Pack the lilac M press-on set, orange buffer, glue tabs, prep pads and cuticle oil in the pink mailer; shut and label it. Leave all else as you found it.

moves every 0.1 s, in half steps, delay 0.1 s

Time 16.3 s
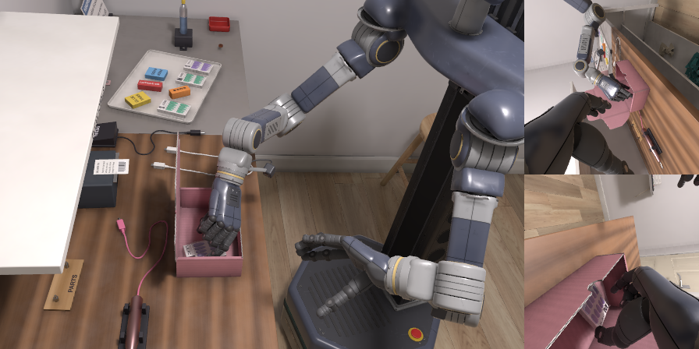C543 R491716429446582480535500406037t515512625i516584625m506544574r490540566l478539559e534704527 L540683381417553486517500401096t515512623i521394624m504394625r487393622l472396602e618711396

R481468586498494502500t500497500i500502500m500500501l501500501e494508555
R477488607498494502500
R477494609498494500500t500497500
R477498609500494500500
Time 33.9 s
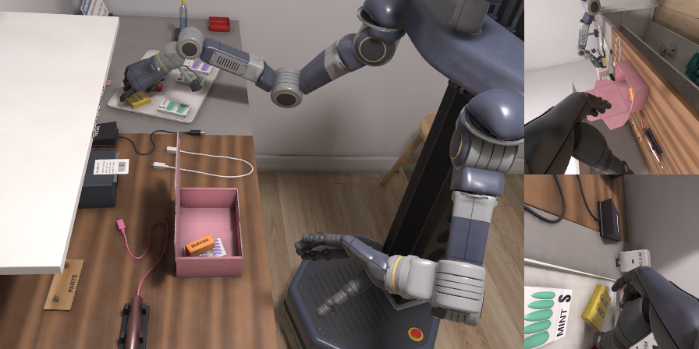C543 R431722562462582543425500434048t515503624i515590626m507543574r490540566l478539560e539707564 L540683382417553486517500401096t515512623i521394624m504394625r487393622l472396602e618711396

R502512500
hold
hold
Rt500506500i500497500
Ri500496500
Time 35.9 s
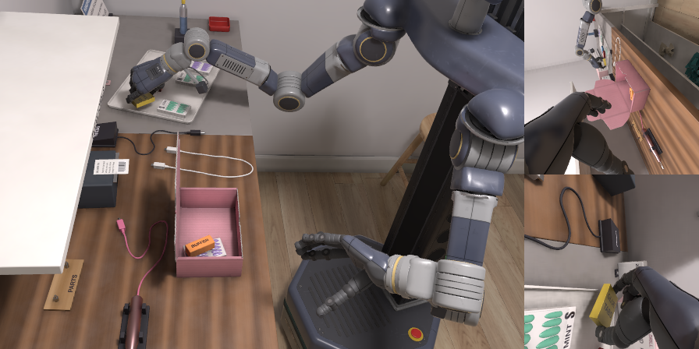C543 R438718553461582543426500433035t515512624i515582625m507543567r490540560l479539554e542710562 L540683382417553486517500401096t515512623i521394624m504394625r487393622l472396602e618711396

R569486410
R569486414500498498500
R569486414500496498500m500501498r500501499l500501499
R569484414500496500500
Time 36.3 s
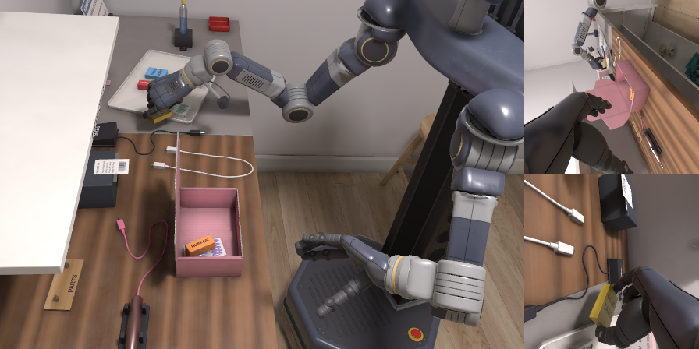C543 R452714533460582542428501431035t515512624i515582625m507543564r490540558l479540552e547715557 L540683382417553486517500401096t515512623i521394624m504394625r487393622l472396602e618711396

R569486412500496500500
R567486414t500512499m500501499r499501499l500501499
R567484412500496500500
R565486411
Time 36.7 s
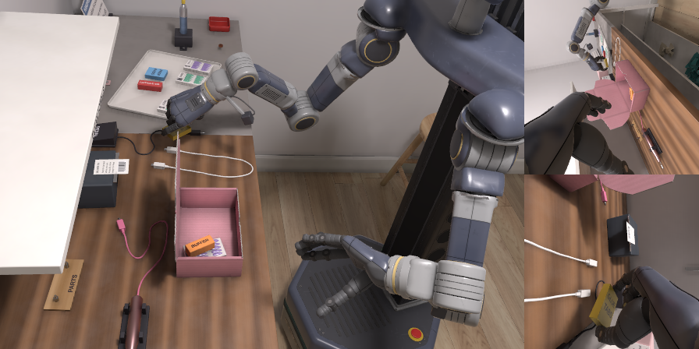C543 R467711513459581541430500429036t515512624i515582625m507544563r490541557l478541552e549718550 L540683382417553486517500401096t515512623i521394624m504394625r487393622l472396602e618711396

R563486409500496498500r500501499
R559486407500496498500e474484463
R550488404500496500500
R542490401500496500500
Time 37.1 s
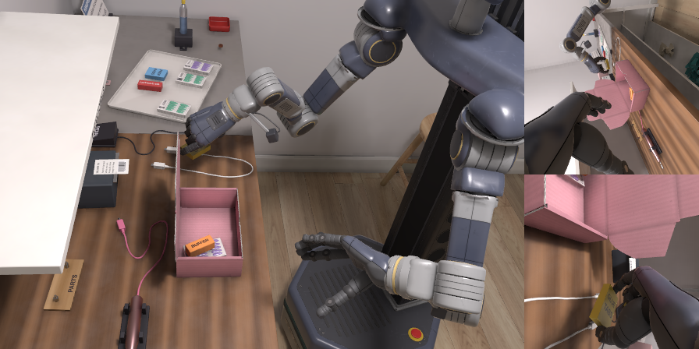C543 R481708492458582540432501427036t515512624i515582625m507545562r490542556l478542551e546716542 L540683382417553486517500401096t515512623i521394624m504394625r487393622l472396602e618711396

R531490396500496500500
R521492393498496500500
R509494392
R499496398498496500500
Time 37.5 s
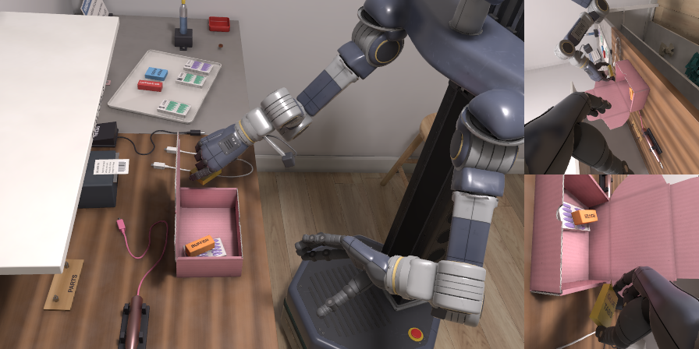C543 R487707469457581539434501425036t515512624i515582625m507545562r490543556l478542551e540710529 L540683381417553486517500401096t515512623i521394624m504394625r487393622l472396602e618711396

R495498416
R494498440
R495498470498498500500
hold
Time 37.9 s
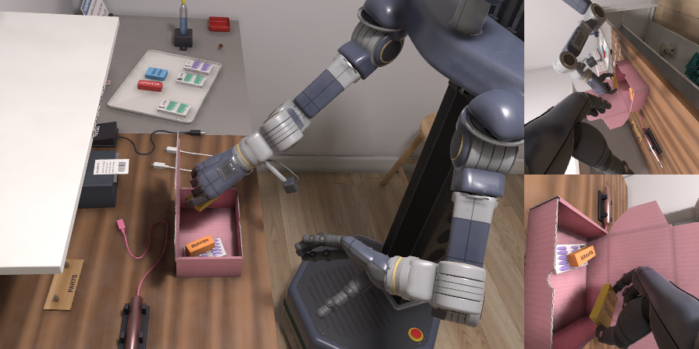C543 R486706450456582538435501424036t515512624i515582625m507545562r490543556l478542551e537702516 L540683381417553486517500401096t515512623i521394624m504394625r487393622l472396602e618711396

hold
hold
hold
hold
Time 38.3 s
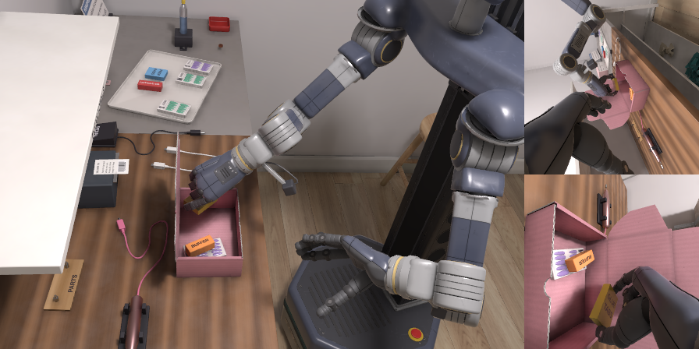C543 R486706449456582537435500424036t515512624i515582625m507545562r490543556l478542551e536702516 L540683382417553486517500401096t515512623i521394624m504394625r487393622l472396602e618711396

hold
R500498504
hold
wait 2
R500526502
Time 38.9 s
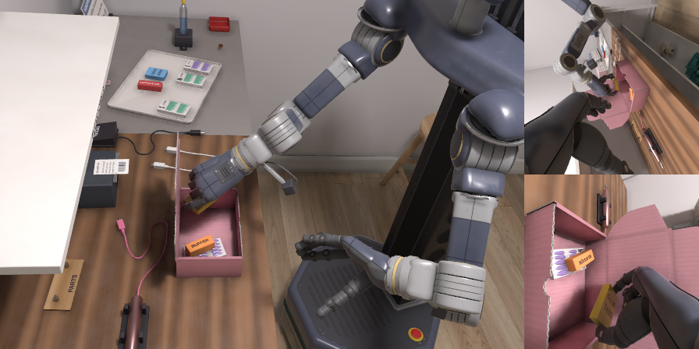C543 R486706449456582537436500424036t515512624i515582625m507545562r490543556l478542551e536702516 L540683381417553486517500401096t515512623i521394624m504394625r487393622l472396602e618711396

R498554502
R500568504
R500566504e514522521
R502556502
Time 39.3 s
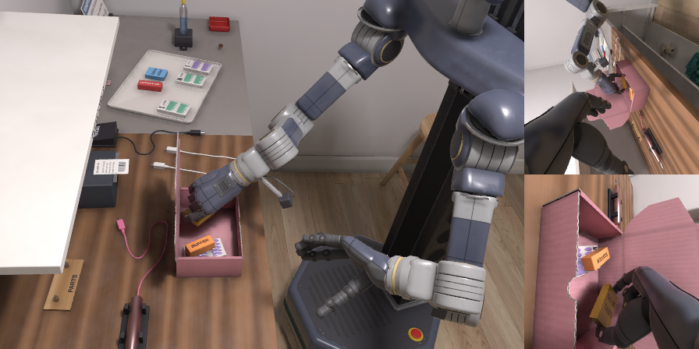C543 R486718449456582537436500424036t515512624i515582625m507545562r490543556l478542551e539706519 L540683381417553486517500401096t515512623i521394624m504394625r487393622l472396602e618711396

R500540502
R502522502
hold
hold
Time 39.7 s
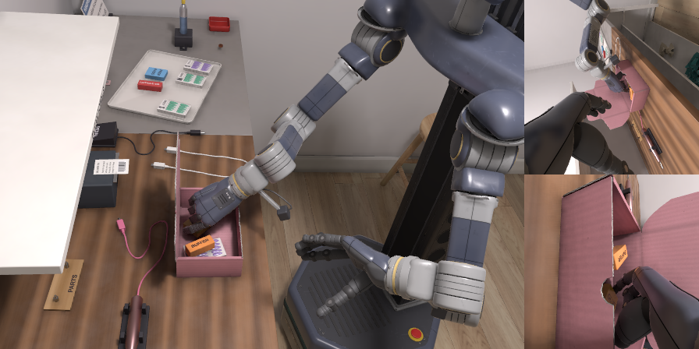C543 R486725449456582537435500424036t514512624i515582625m507545562r490543556l478542551e541709521 L540683381417553486517500401096t515512623i521394624m504394625r487393622l472396602e618711396

hold
Rt501509499i501491499
Rt500503500i500497500
Rt500499500i500501500
Rt500498500i500502500
Rt500497500i500503500
Rt500496500i500504500
Rt500496500i500504500m500499505r500500503l501498503
Ri500502500m500498507r500499504l500499503
R500494502m500498508r500498507l501498505
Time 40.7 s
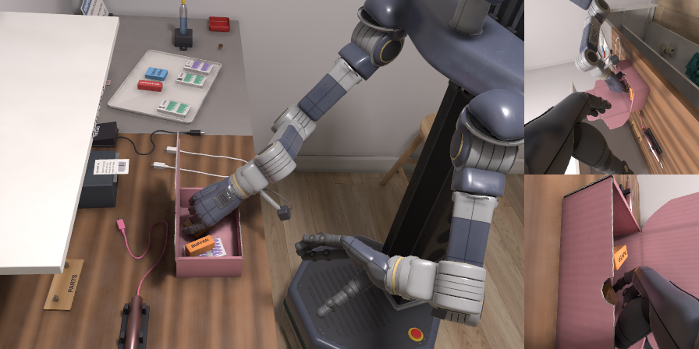C543 R486725449456582537436500424043t514507624i515587625m507545563r490542556l478542551e542709521 L540683381417553486517500401096t515512623i521394624m504394625r487393622l472396602e618711396

R500474502m500500506r500499504l500499503
R500450504m500501505r500500504
R501424508r500500502l500500502
R502412518500498500500r500500502
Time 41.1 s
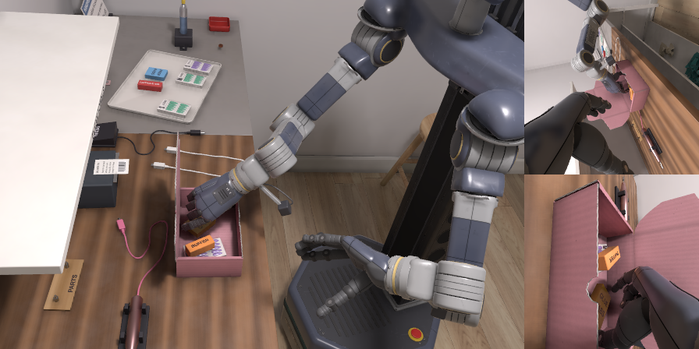C543 R486720449456582537436500423045t514506624i515588625m507543572r490541563l478540556e540707520 L540683381417553486517500401096t515512623i521394624m504394625r487393622l472396602e618711396

R502438556500494500500r500500502
R500472597500490502500l501500502
R496492615500488502500r500499501
R492496615500490502500r500499501e523538582
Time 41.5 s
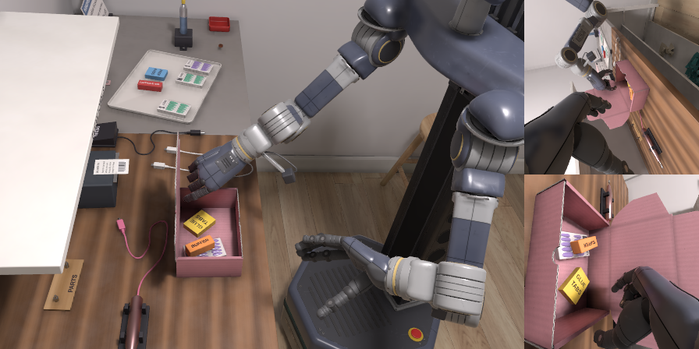C543 R486707460454581535439499421045t514506624i515588625m507544574r490541565l478540558e538708526 L540684381417553486517500401096t515512623i521394624m504394625r487393622l472396602e618711396

R486500614500490500500
R482502613500488500500
R478504611500488502500
R472504612502490502500
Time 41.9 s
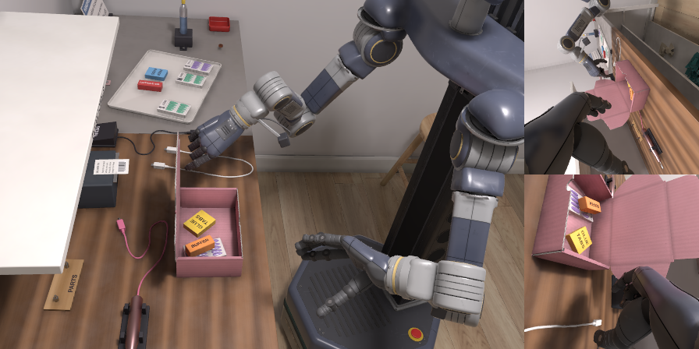C543 R483707485450581530447498415045t514506624i515588625m507544574r490540566l479540559e546716543 L540683382417553486517500401096t515512623i521394624m504394625r487393622l472396602e618711396

R469504610502490502500
R467504608500490502500
R463506608500490502500
R463508608502488502500
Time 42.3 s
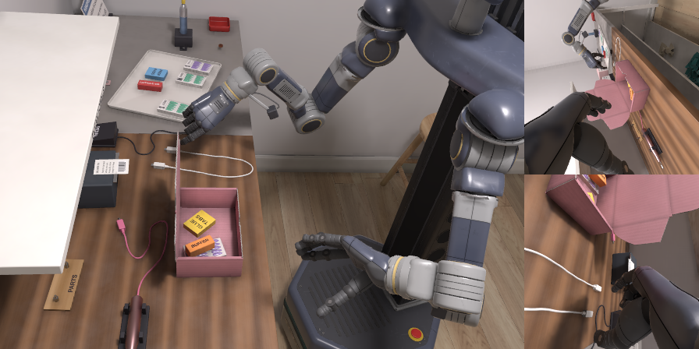C543 R476708509446580526454498411045t514506624i515588625m507544574r490540566l479540559e554720553 L540683382417553486517500401096t515512623i521394624m504394625r487393622l472396602e618711396

R461508607502488502500
R461506607500490502500
R459506607500490502500
R459506605502490502500
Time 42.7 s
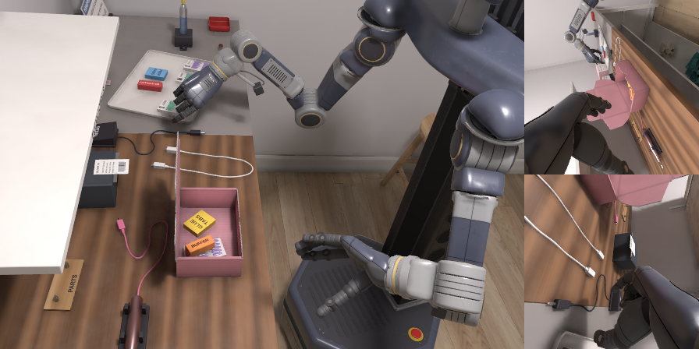C543 R468710532443579522461498408045t514506624i515588625m507544574r490540566l479540559e557720560 L540683382417553486517500401096t515512623i521394624m504394625r487393622l472396602e618711396

R459504605502490502500e483476544
R459506605502490502500
R459506607500490502500
R461504605500488502500
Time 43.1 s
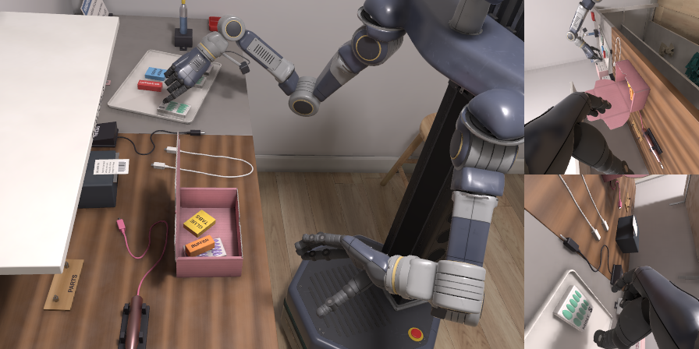C543 R458711555441578519469499405045t514506624i515588625m507544574r490540566l479540559e554715569 L540683382417553486517500401096t515512623i521394624m504394625r487393622l472396602e618711396

R461504603502490504500
R459504603502490504500
R459506603502490502500
R462504599502492502500
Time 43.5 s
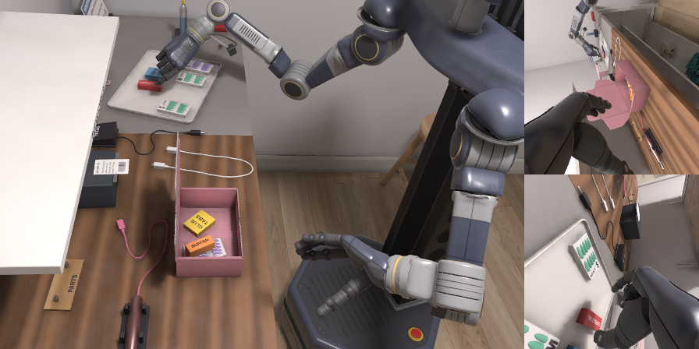C543 R449712578438577514477499403045t514506624i515588625m507544574r490540566l479540559e547706578 L540683382417553486517500401096t515512623i521394624m504394625r487393622l472396602e618711396

R468504582502494502500
R478502561502496502500
R491502531
R499500508
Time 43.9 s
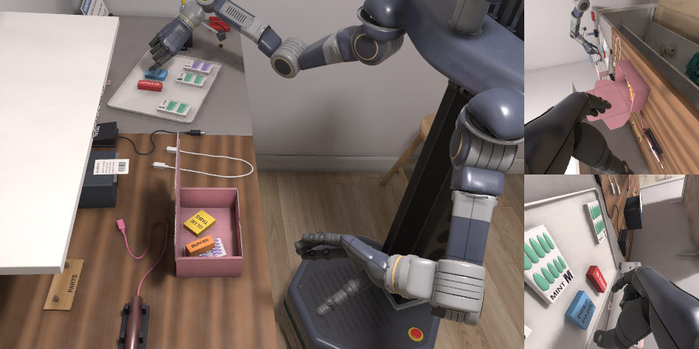C543 R441713596437576511482500402045t514506624i515588625m507544574r490540566l479540559e540694585 L540683382417553486517500401096t515512623i521394624m504394625r487393622l472396602e618711396

hold
hold
hold
hold
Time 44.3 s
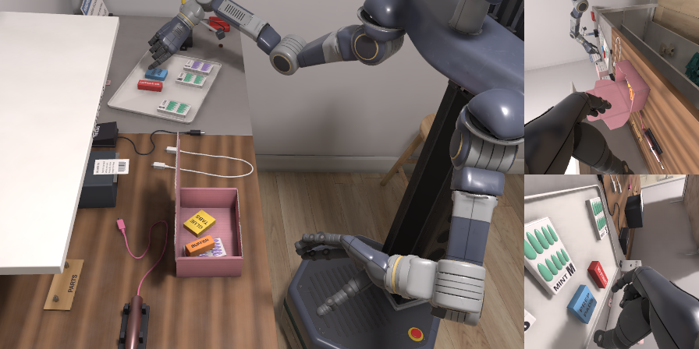C543 R441713597436576512482500402045t514506624i515588625m507544574r490540566l479540559e540693585 L540683382417553486517500401096t515512623i521394624m504394625r487393622l472396602e618711396

hold
R504498498
hold
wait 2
R500506500500498500500t500502500i500497500
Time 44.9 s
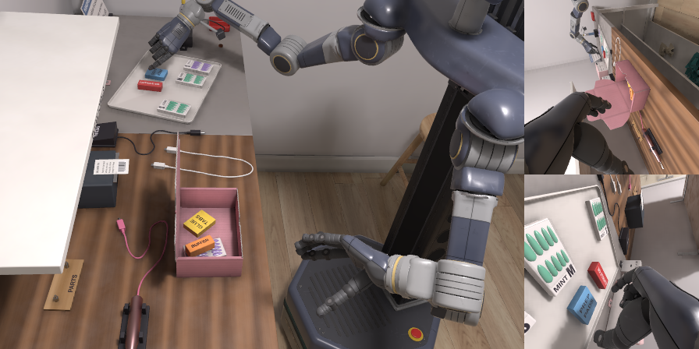C543 R441713597437576512482500402045t514506624i515588625m507544574r490540566l479540559e540693585 L540683382417553486517500401096t515512623i521394624m504394625r487393622l472396602e618711396

R500514502500496500500t501507500i501493500m500500499r500500499l500500499
R500516502t500502500i500498500m499500500r500501500l500499500
R498518502500496500500t500506500i500494500m500500499r500500499l500500499
R500524502t500499500i500502500m500500501r500500501l500500501
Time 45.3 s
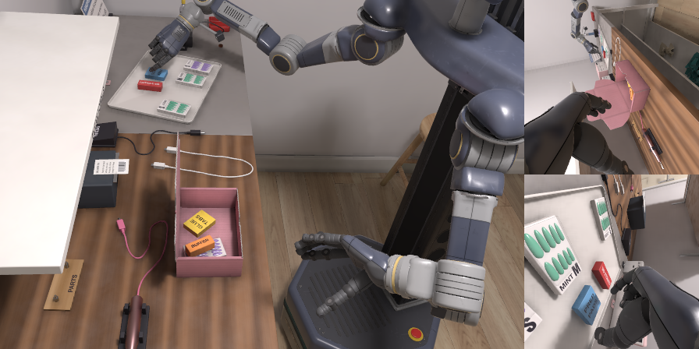C543 R441716597436576511484500401038t515510624i515583625m506544573r490540566l479539559e540693585 L540683382417553486517500401096t515512623i521394624m504394625r487393622l472396602e618711396

R500530502
R502534500i500503500
R502528500
R502516500
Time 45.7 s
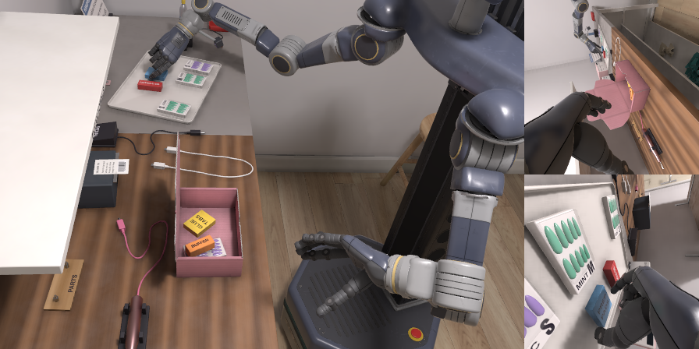C543 R441723598436577510485500401040t515509624i515585625m506544574r490540566l478539560e539694584 L540683382417553486517500401096t515512623i521394624m504394625r487393622l472396602e618711396

hold
hold
Rt500504500i500496500
Rt500505500i500495500
Ri500495500
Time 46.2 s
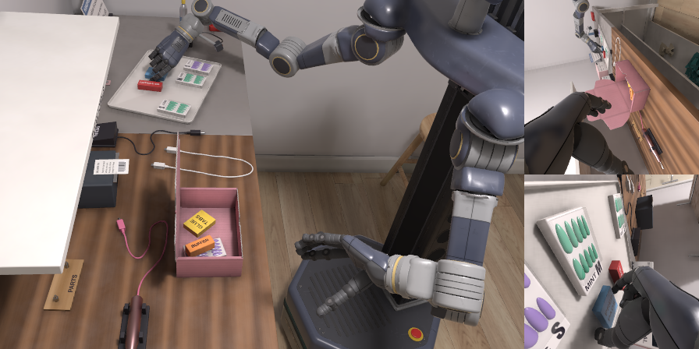C543 R441725598436577510485500401039t514509624i515584625m506544574r490540566l478539560e540694584 L540683382417553486517500401096t515512623i521394624m504394625r487393622l472396602e618711396

Rt501504500i500495500
Rt501503500i500495500
Rt501503500i500495500
Rt500504500i500495500
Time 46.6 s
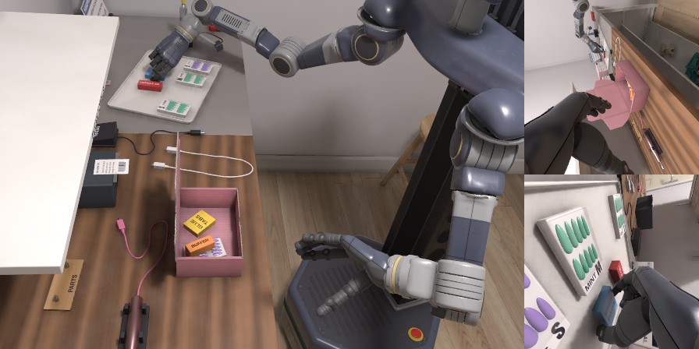C543 R441725598436577510485500401031t514514624i515578625m506544574r490540566l478539560e540694584 L540683382417553486517500401096t515512623i521394624m504394625r487393622l472396602e618711396

Ri500495500
Rt500504500i500495500
Rt501502500i501497500
Rt501507499i501494499m500500498r500500498l501500499
Rt502511498i502490498m500500497r500500497l501500497
R502496500t501511498i501489498m500500497
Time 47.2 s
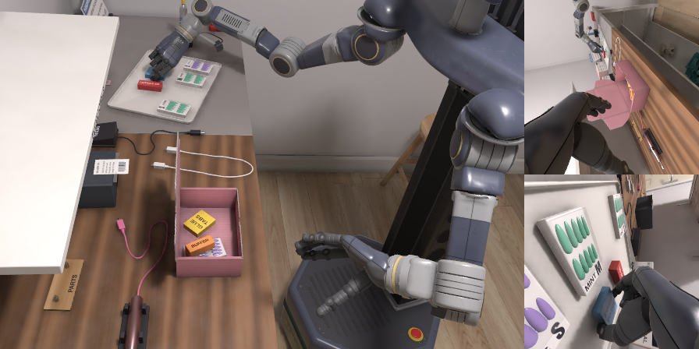C543 R441725598436577510485500401027t514517624i515574626m507544574r490540566l479539560e540694584 L540683382417553486517500401096t515512623i521394624m504394625r487393622l472396602e618711396

R504476498t501512498i501487497m500500497r500500497l501500497
R507456489m500500497r500500497l500500498
R519456456m500500497r500500497l500500498e517526494
R534468422i502488498m500500497r500500497l500500498e532552481
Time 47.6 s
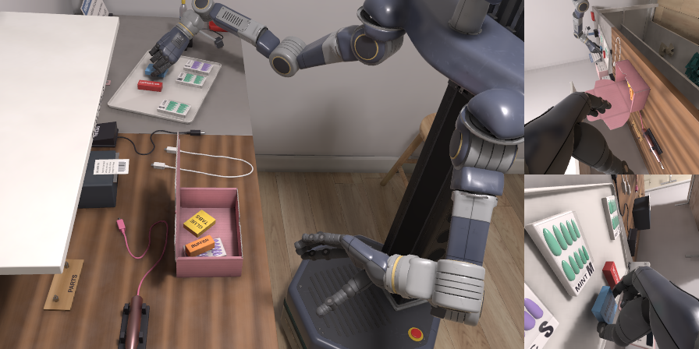C543 R441720597436577510485500401025t515518624i515573625m507544570r490540562l479539556e540694584 L540683382417553486517500401096t515512623i521394624m504394625r487393622l472396602e618711396

R540474405e535558470
R542478403m500500497r500501497l500501498e533552466
R540482401500502500500e528544465
R540482401m500500497l500501498
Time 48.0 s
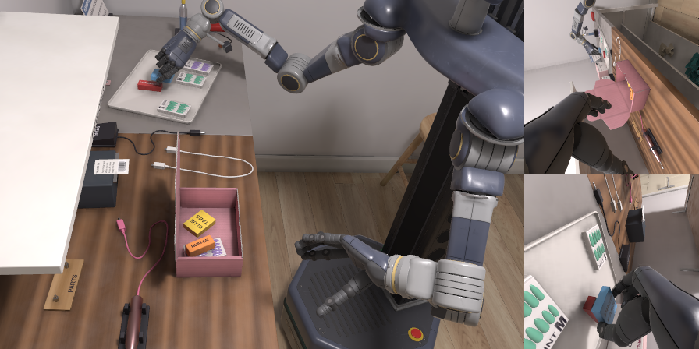C543 R449715578436577510485501401025t515518624i515573625m507544566r490540559l479540554e547706579 L540683382417553486517500401096t515512623i521394624m504394625r487393622l472396602e618711396

R540484401r499501498l500501498
R538486403
R538488401m500501499r500501499l500501499
R540490401
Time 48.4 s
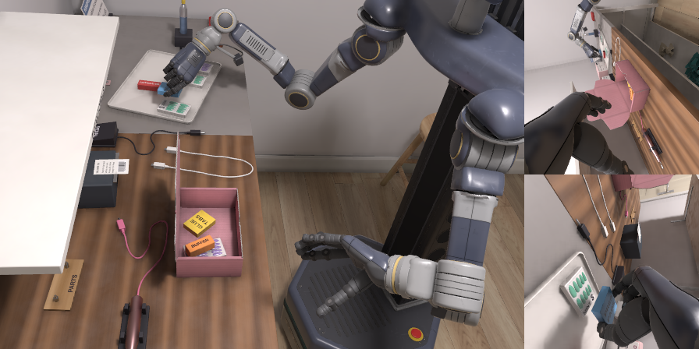C543 R457711556437576511484501401025t515518624i515573625m507544564r490541557l478541551e552714571 L540683382417553486517500401096t515512623i521394624m504394625r487393622l472396602e618711396

R540490403500502500500r500502499
R540492403
R540492403
R540492403
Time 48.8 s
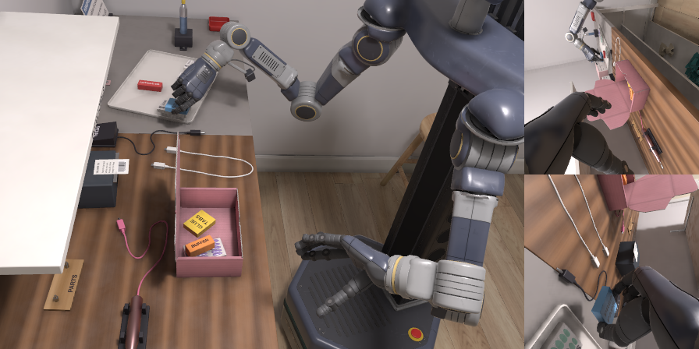C543 R465710534437576512483501401026t515518624i515573625m507545563r490543556l478542551e555718563 L540683382417553486517500401096t515512623i521394624m504394625r487393622l472396602e618711396

R538494401
R538494401
R538494403
R538494403e486498477
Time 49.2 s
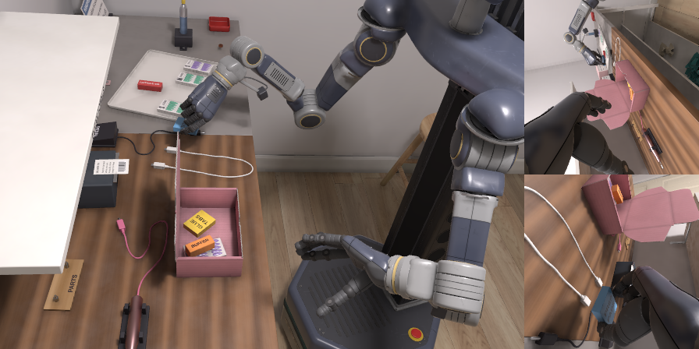C543 R472708515437576512483501401026t515518624i515573625m507545563r490543556l478542551e556720557 L540683382417553486517500401096t515512623i521394624m504394625r487393622l472396602e618711396

R536494402e479494476
R534494400e475490470
R530494400e468488465
R528496401498500500500e466484459
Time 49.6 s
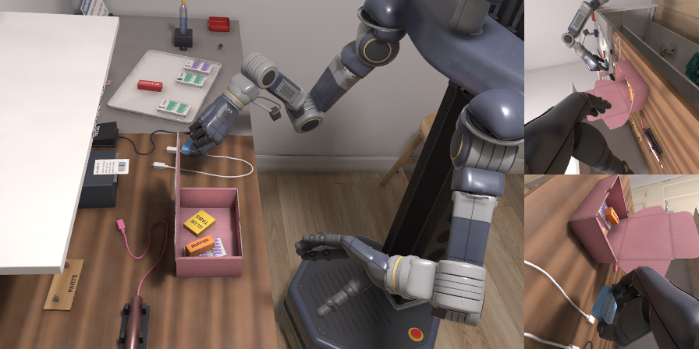C543 R481707490437576512483501401026t515518624i515573625m507545563r490543556l478542551e551719551 L540683382417553486517500401096t515512623i521394624m504394625r487393622l472396602e618711396

R524496399
R517496398
R511496398
R508496403
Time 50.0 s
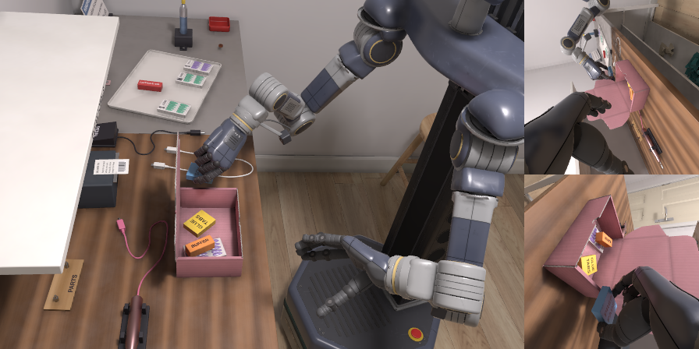C543 R485706467437577511483500402026t515518624i515573625m507545563r490543556l478542551e543714541 L540683382417553486517500401096t515512623i521394624m504394625r487393622l472396602e618711396

R504498421
R502498445
R501498474
R501498494
